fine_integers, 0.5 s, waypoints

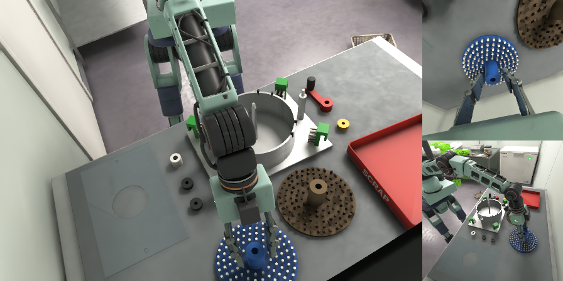R 808 90 927, 34 4 -94, -12 99 0, 52. Base. Camera 1020 76 1578, -60 -5 -80, 11 98 -14
80765,8950,92731,-1749,27894,283,5231,0,0,0

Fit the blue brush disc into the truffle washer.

80764,8965,92728,-1653,27902,264,2531,-3,-7,0
